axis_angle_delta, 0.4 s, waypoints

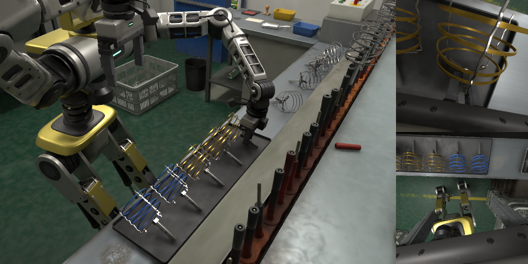R 242 -140 382, 0 0 -100, 0 -100 0, 110. L 494 180 23, -13 3 -99, 25 97 0, 11. Base. Camera 616 -706 682, -27 77 -58, 94 34 2

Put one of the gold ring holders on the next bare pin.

right position: 0.0 0.0 0.0
left position: 0.1 -0.2 3.8; rotation: -0.03 -0.47 -0.88 1.1; gripper: 0.0
base: 0.0 0.0 0.0
